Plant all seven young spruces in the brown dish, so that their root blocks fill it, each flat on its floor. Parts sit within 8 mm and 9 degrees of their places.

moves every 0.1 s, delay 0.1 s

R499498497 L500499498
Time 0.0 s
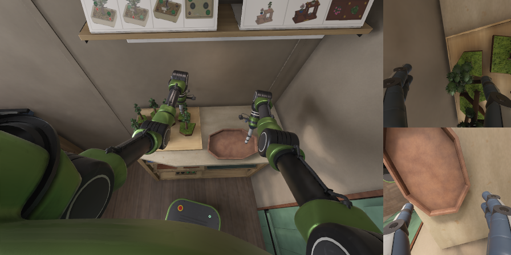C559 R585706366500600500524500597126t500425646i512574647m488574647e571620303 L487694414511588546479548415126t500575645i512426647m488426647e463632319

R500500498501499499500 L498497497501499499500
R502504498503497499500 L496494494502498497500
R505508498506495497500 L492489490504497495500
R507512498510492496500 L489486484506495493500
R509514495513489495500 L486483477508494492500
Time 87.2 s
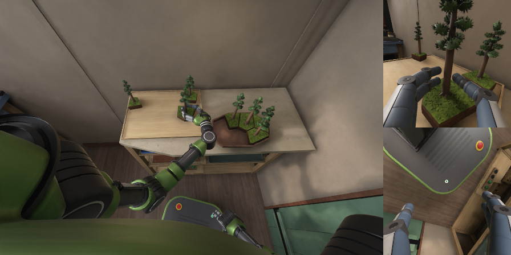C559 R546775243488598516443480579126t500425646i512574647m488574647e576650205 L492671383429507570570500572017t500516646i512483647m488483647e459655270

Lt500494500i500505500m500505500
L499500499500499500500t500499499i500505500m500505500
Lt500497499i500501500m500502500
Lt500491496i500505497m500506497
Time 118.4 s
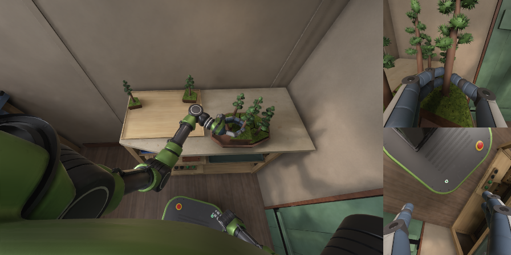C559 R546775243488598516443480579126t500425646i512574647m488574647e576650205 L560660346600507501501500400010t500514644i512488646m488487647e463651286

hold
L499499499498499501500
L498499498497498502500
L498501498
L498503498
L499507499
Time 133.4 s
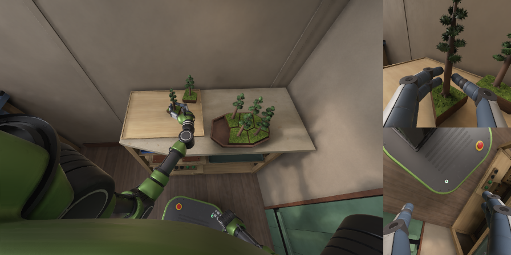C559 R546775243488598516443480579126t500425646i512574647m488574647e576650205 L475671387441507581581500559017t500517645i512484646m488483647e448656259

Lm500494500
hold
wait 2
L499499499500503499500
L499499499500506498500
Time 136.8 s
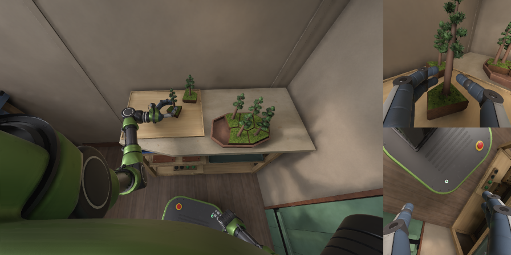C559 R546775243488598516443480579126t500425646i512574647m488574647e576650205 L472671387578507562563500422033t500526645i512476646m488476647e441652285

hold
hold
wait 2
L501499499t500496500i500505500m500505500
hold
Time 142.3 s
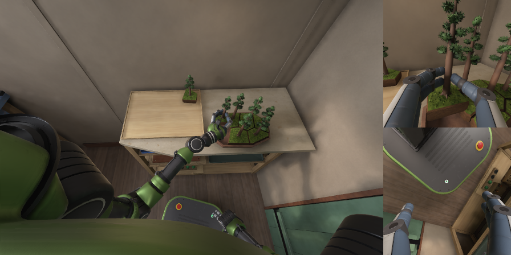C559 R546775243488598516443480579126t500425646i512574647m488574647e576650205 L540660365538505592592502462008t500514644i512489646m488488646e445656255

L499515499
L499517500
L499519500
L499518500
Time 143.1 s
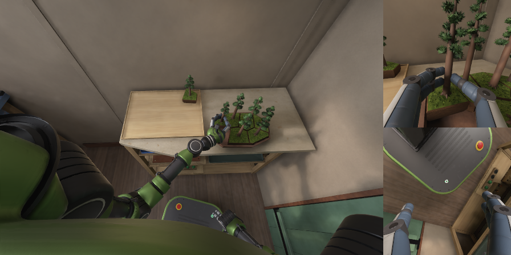C559 R546775243488598516443480579126t500425646i512574647m488574647e576650205 L539670365537505593593502463008t500514644i512489646m488488646e446656256

hold
hold
L500500499
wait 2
Lt500493497i500507497m500507498
Lt500501500i500501500m500501500
Lt500501500i500499500m500499500
Lt500502500i500497500m500497500
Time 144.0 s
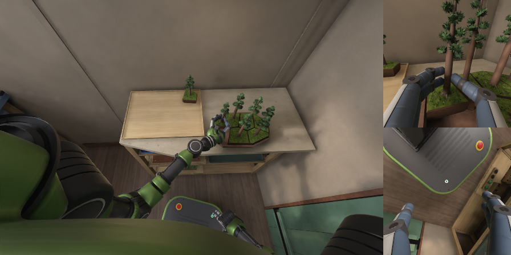C559 R546775243488598516443480579126t500425646i512574647m488574647e576650205 L540671365537505593593502463011t500516645i512488647m488487647e446656256

Lt500503500i500496500m500496500
Lt500508500i500490499m500490499
Lt500508501i500490500m500490500
hold
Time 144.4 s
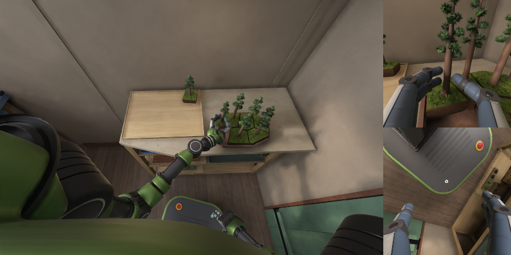C559 R546775243488598516443480579126t500425646i512574647m488574647e576650205 L540671365537505593593502462026t500522645i512480646m488479646e446656256

hold
Lt500502500
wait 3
L496499492
L493499484
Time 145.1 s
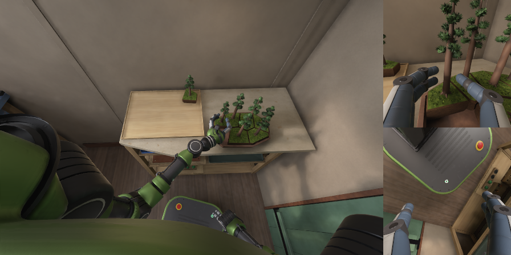C559 R546775243488598516443480579126t500425646i512574647m488574647e576650205 L540671365537505593593502463033t500526645i512476647m488476647e446656256

L488499478500499500500
L483499478500497500500
L474501485500493500500
L467504495500488499500
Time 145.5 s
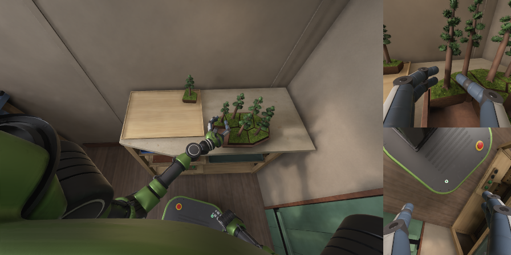C559 R546775243488598516443480579126t500425646i512574647m488574647e576650205 L536671360536506593593502464033t500526645i512476647m488476647e441656250

L461504510500483499500
L459503523500479498500
L460501533500476498500
L463499539500475498500
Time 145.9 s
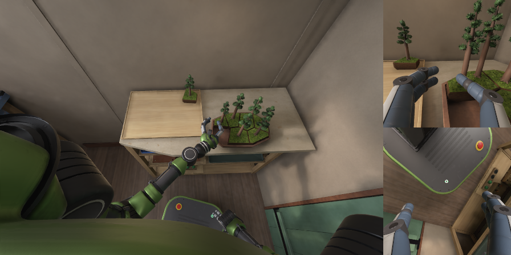C559 R546775243488598516443480579126t500425646i512574647m488574647e576650206 L524672363520505598598501480033t500526645i512476647m488476647e439655249

L468497544500474498500
L471496548500474499500
L475497551499474499500
L478497553499474500500
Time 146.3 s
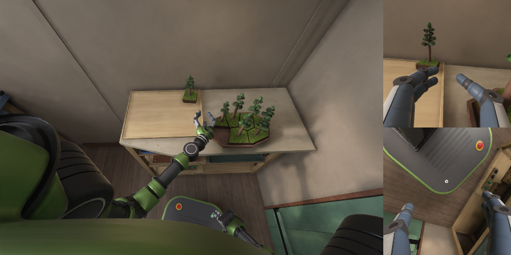C559 R546775243488598516443480579126t500425646i512574647m488574647e576650206 L514671376493505600600499507033t500526645i512476647m488476647e446656256

L481498555499474500500
L482498555499474500500
L484498552499476500500
L486498547499479500500
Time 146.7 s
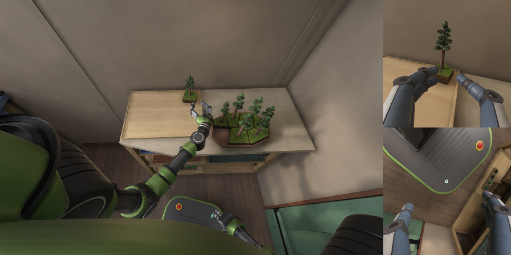C559 R546775243488598516443480579126t500425646i512574647m488574647e576650205 L508670391470506595595499530033t500526645i512476647m488476647e454656266

L489498537499484500500
L492498527499488500500
L495498516499492500500
L497498507499496500500
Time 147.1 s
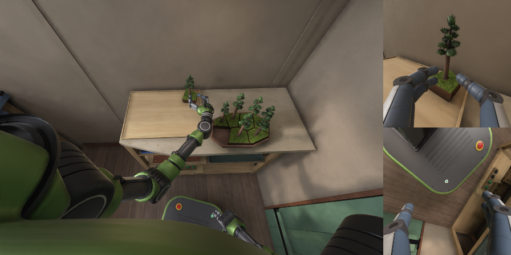C559 R546775243488598516443480579126t500425646i512574647m488574647e576650205 L503670404452506587587500548033t500526645i512476647m488476647e463653278

hold
hold
hold
hold
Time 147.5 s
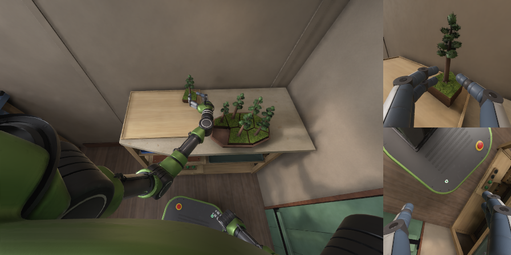C559 R546775243488598516443480579126t500425646i512574647m488574647e576650205 L503670406448507585586500552033t500526645i512476647m488476647e465652281

hold
L495500507
L490501515
L485501523
L483502525
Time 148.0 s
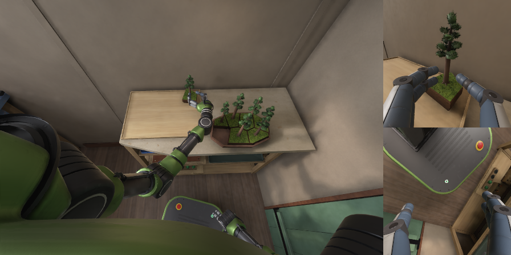C559 R546775243488598516443480579126t500425646i512574647m488574647e576650205 L501670409449507585586500552033t500526645i512476647m488476647e465652283

L486501521
L490501515
L495500508
hold
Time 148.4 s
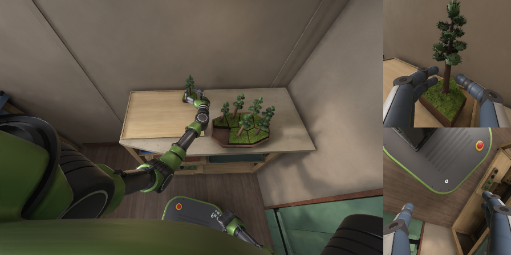C559 R546775243488598516443480579126t500425646i512574647m488574647e576650205 L498671415449507585586500552033t500526645i512476647m488476647e466651286

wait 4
L499499499
hold
hold
Lt500496500i500505500m500505500
hold
Lt500496500i500505500m500505500
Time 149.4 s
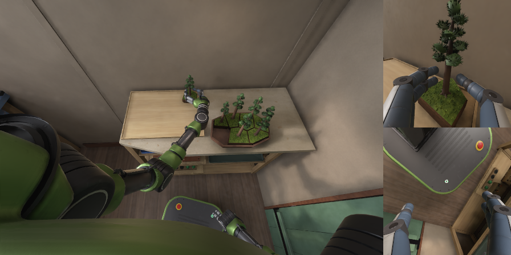C559 R546775243488598516443480579126t500425646i512574647m488574647e576650205 L497671415449507585586500552032t500525645i512477647m488476647e466650286

Lt500496500i500505500m500506500
Lt500496500i500505500m500505500
Lt500496500i500505500m500506500
Lt500496500i500505500m500506500
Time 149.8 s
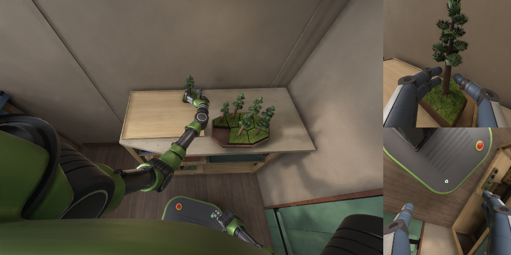C559 R546775243488598516443480579126t500425646i512574647m488574647e576650205 L497671415449507585586500552020t500520645i512483647m488483647e466650286

Lt500496500i500505500m500506500
Lt500496501i500505500m500501500
Lt500496500i500506500m500500499
Lt500498499i500503499m500505498
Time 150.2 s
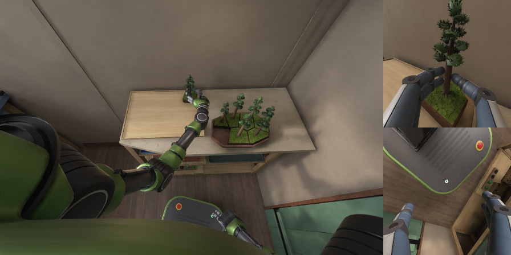C559 R546775243488598516443480579126t500425646i512574647m488574647e576650205 L497671415449507585586500552011t500515646i512488647m488487647e466650286

Lt500492496i500508496m500511496
L499499500t500486493i500512494m500515495
Lt500484492i500513494m500514494
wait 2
L497495496500501500500
L493492492501502500500
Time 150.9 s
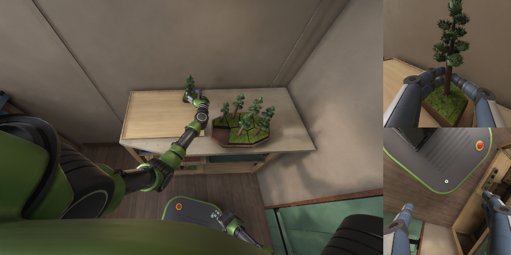C559 R546775243488598516443480579126t500425646i512574647m488574647e576650205 L497671415449507585586500552008t500514644i512489646m488489646e466650286

L486491482502505500500
L478493473502508500500
L472495470503511499500
L469496473503514499500
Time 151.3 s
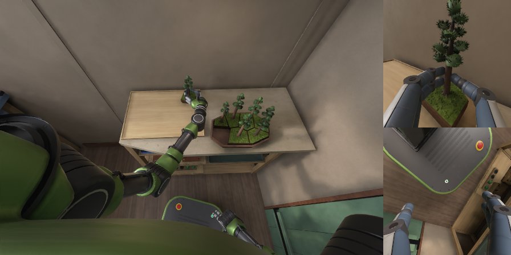C559 R546775243488598516443480579126t500425646i512574647m488574647e576650205 L493669410453507588588500547008t500514644i512489646m488489646e459654277

L467497483503518499500
L466497491503521500500
L464497496501523501500
L463498498499525501500
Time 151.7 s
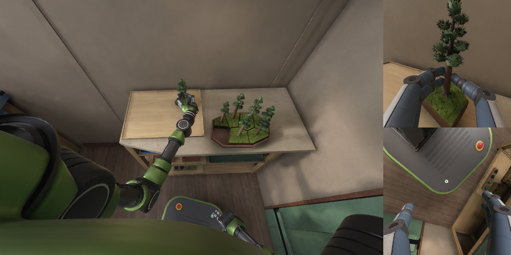C559 R546775243488598516443480579126t500425646i512574647m488574647e576650205 L485669406468504595595498532008t500514644i512489646m488489646e453656269

L462499497497526502500
L462500496497526502500
L462500495498526501500
L462499494499526501500
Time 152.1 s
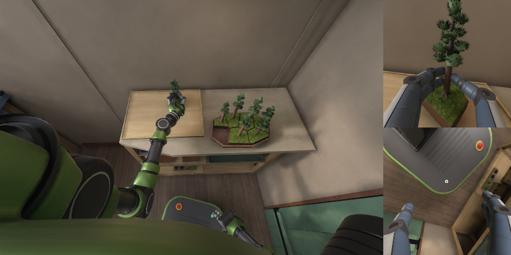C559 R546775243488598516443480579126t500425646i512574647m488574647e576650205 L475669405494506600600499506008t500514644i512489646m488489646e449656264

L463498494499526500500
L463497493500525500500
L466498493500523500500
L471499493500520500500
